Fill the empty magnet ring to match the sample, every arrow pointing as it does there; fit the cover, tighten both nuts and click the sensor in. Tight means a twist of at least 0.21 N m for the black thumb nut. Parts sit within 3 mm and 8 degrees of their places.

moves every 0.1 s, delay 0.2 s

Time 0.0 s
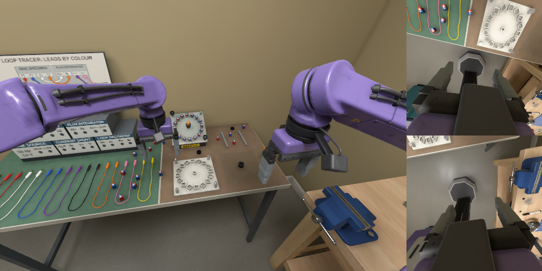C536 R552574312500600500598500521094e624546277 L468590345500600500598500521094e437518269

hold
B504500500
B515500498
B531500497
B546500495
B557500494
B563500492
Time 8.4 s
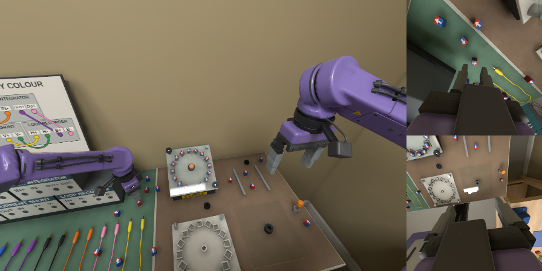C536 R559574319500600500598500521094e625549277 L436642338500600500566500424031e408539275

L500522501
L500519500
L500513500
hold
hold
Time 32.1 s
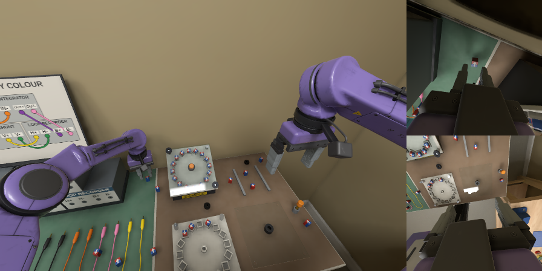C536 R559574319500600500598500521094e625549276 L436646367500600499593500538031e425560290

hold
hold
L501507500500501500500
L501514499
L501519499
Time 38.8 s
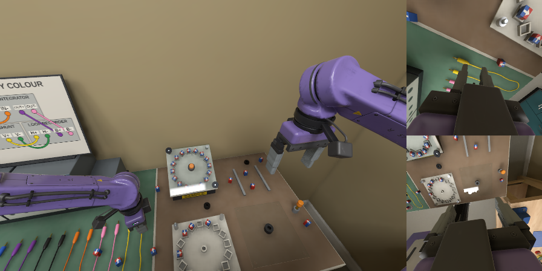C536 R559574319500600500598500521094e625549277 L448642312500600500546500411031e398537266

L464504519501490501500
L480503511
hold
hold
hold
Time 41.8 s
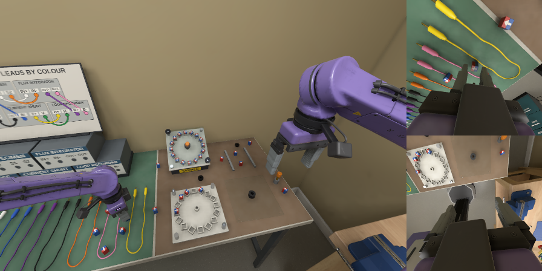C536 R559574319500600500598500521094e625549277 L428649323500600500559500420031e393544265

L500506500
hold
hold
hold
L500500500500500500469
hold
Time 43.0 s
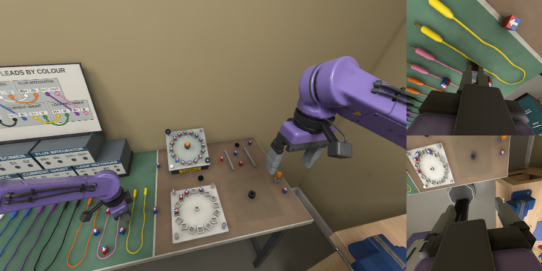C536 R559574319500600500598500521094e625549277 L428654323500600500559500420015e394546267

L545484492500493500500
L560487489500491500500
L569490488499490500500e539482522
L572492487500489500500e543485523
L573493487500489499500
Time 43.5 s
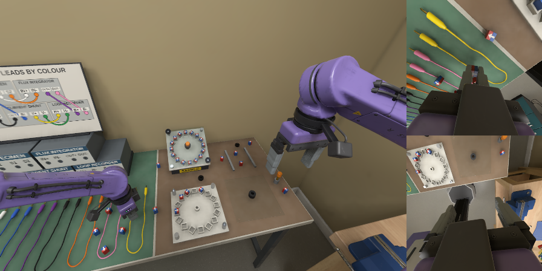C536 R559574319500600500598500521094e626549277 L440647321500600501564501423015e399540269

L573494486500489499500
L574494486500489499500
L574494486500489499500e555492515
L570496487500489499500e553496513
L562500489500490499500e547500510
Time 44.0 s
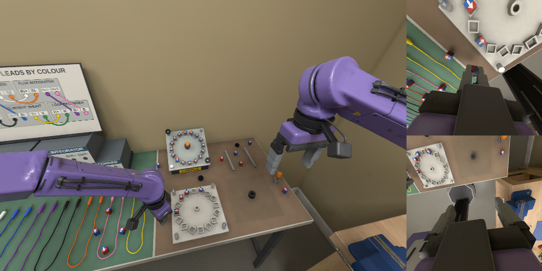C536 R559574319500600500598500521094e625549277 L469644316500600500575500434015e419534278

L546506491500492499500e538504509
L527511495
L511512498
L502508500
hold
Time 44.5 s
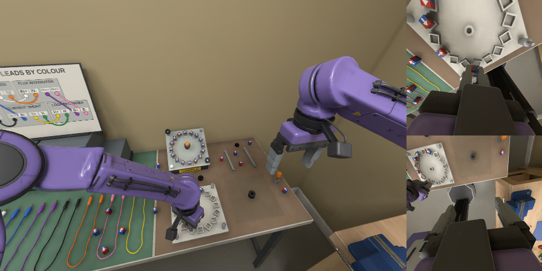C536 R559574319500600500598500521094e625549277 L492645312500600500583500445015e437534282

L499501500
hold
hold
L500502500
L500504500
L500505500
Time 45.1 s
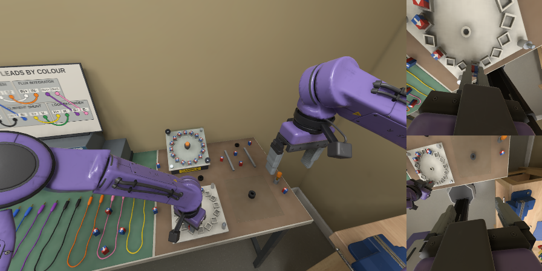C536 R559574319500600500598500521094e625549277 L493647312501600500584500445015e438535283

L500506500
L500507500
L500508500
L500507500
L499506501
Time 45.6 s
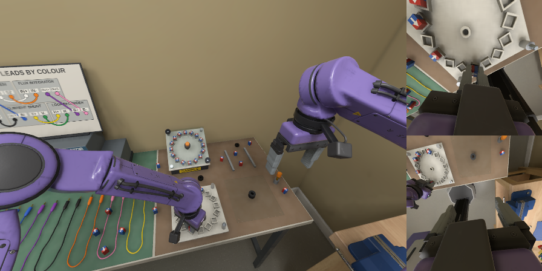C536 R559574319500600500598500521094e625549277 L493649312501600500584500445015e439536284

L499504501
L499502500500500501500
hold
hold
hold
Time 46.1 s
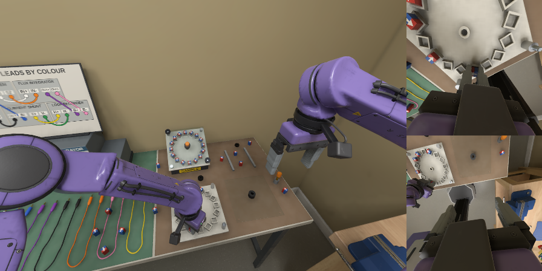C536 R559574319500600500598500521094e625549277 L493651312501600500583500445015e440537285

L499500501500500500510
L499500501500500500506
hold
hold
L500494499
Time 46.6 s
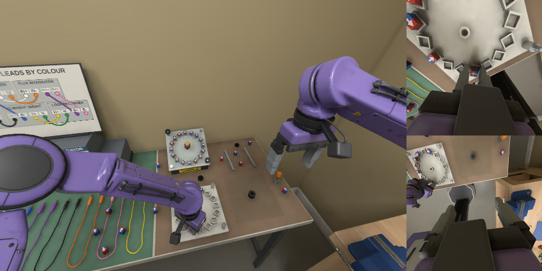C536 R559574319500600500598500521094e625549277 L493652312500600500583500445021e440537285

L501484499
L491478499500505500500
L474479500500514500500
L453486499500523500510e449496489
L437493500500529500500e437502486
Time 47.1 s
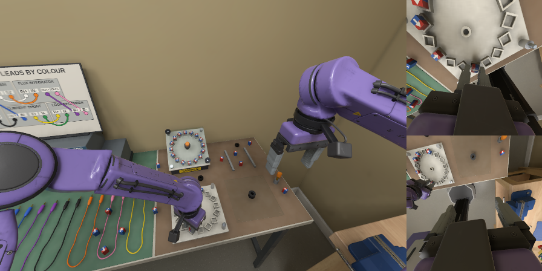C536 R559574319500600500598500521094e625549277 L492647312500600500582500443021e439535283

L429498499500533500500e431508482
L426501499499535500500e431511477
L425501498499536501500e432514472
L426501498500537501500e435517467
L425502498500537501500e439519462
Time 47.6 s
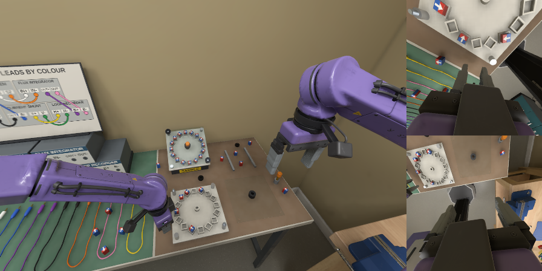C536 R559574319500600500598500521094e625549277 L467644311501600500551500414031e415535277

L425503499500536501500e444522459
L430505499500534501500
L441507499500532501500
L458507499500525501500
L477505499
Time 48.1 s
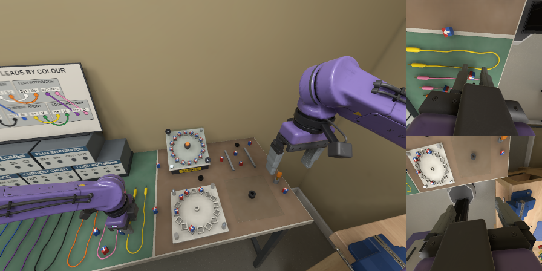C536 R559574319500600500598500521094e625549277 L437645311501600500503500400031e390543261

L490502500500506501500
hold
hold
L500500500500500500500
hold
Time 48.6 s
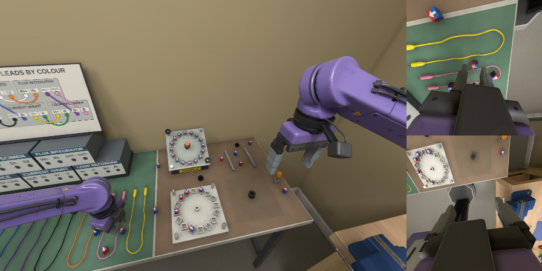C536 R559574319500600500598500521094e625549277 L429647310500600500485500401031e384547255

L500501500
L499507501500499500500
L498514501500498500500
L498519500
L499518500
L500513500
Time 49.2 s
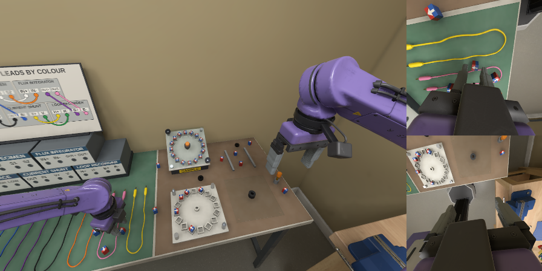C536 R559574319500600500598500521094e625549277 L428649311500600500487500401031e384548256

hold
hold
hold
hold
L499500500500500500469
hold
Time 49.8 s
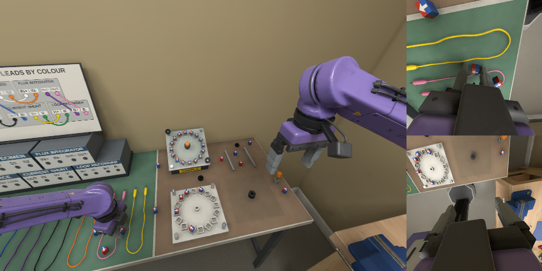C536 R559574319500600500598500521094e625549277 L428654311500600500487500401031e385550258

hold
hold
L500496500
L500489500e497498494
L508483500500499500500
L522482501500496500500
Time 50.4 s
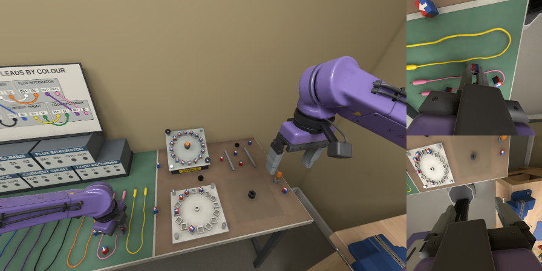C536 R559574319500600500598500521094e625549277 L428653311500600500487500401015e385550258

L539484502499493500500
L553488503499491500500e529485530
L561490504500491500500e536486534
L565492504500490500500e540488535
L565493503500490499500
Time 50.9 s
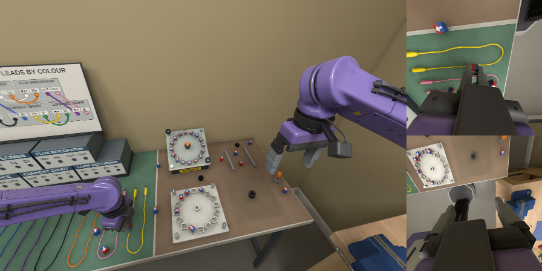C536 R559574319500600500598500521094e625549277 L438647312500600500493500400015e390545262

L565493503500489499500
L565494503500490499500
L565494504501490500500e550494526
L562497503500490499500
L554500503500491499500
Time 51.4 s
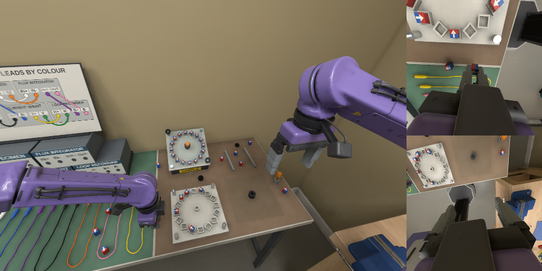C536 R559574319500600500598500521094e625549277 L464644313500600500508500400015e408540276

L540506502500493499500
L523511501
L509512500
hold
L499504500
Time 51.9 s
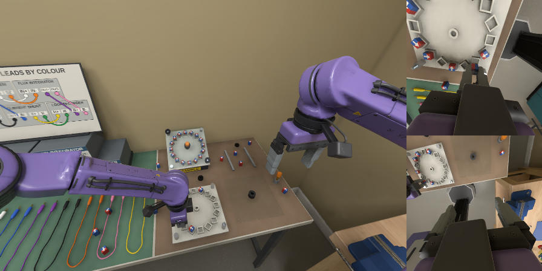C536 R559574319500600500598500521094e625549277 L484645314500600500519500402015e424540283

hold
hold
hold
L500501500500499500500
L500503500
L500505500
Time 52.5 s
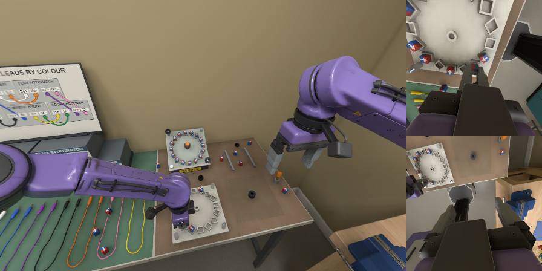C536 R559574319500600500598500521094e625549277 L485647314500600500519500402015e425541284

L500506500
L500507500
L500507500
L500507500
L500508501
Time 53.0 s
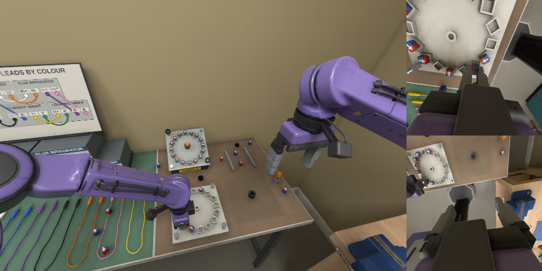C536 R559574319500600500598500521094e625549277 L485649314500600500520500402015e426542285

L500505501
hold
hold
hold
hold
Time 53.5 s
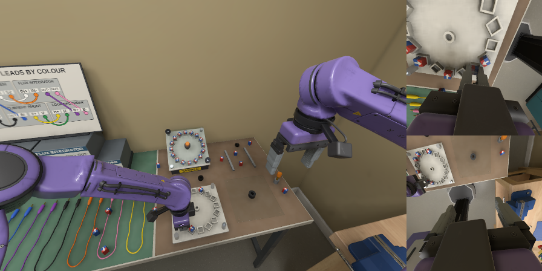C536 R559574319500600500598500521094e625549277 L485651314500600499520499402015e427543286

L500500501500500500510
L500500501500500500506
hold
hold
L500498499
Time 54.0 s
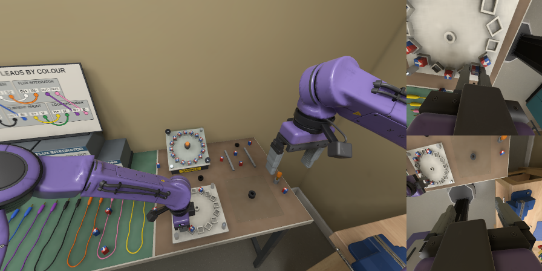C536 R559574319500600500598500521094e625549277 L485651314500600499520499402021e427543285

L500489499e496496497
L497480499e491490493
L484478499500497500500e482487489
L468483498500494500510e473486484
L451490497500492500500e463489480
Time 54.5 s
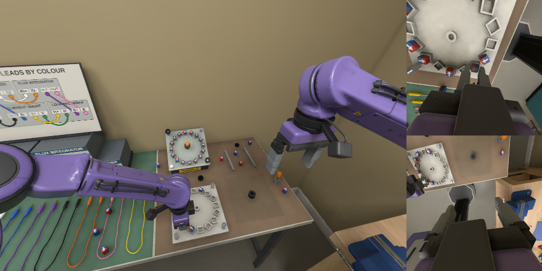C536 R559574319500600500598500521094e625549277 L485648314500600500520500402021e426542285

L440495497500491500500e456492476
L434498496500490500500e454495473
L432500496500489501500e454497470
L432501495500488501500e456500468
L432501495500488501500
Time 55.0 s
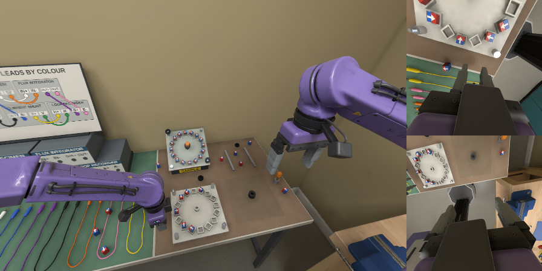C536 R559574319500600500598500521094e625549277 L464644313501600500532500405031e411538276

L432501496500488501500
L432501496499488500500
L432501496499489501500e465508463
L431501496499489501500e466511462
L432502496500489501500
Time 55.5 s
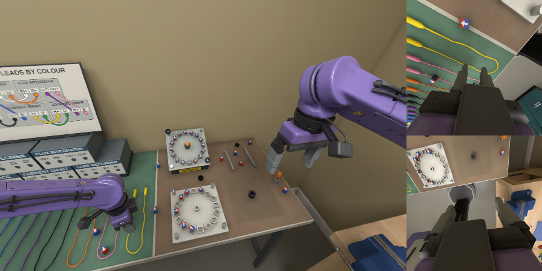C536 R559574319500600500598500521094e625549277 L436644311501600500547500412031e394538262

L434503497500489501500
L443505497500490501500
L455507497500491501500
L472506499
Le495506495
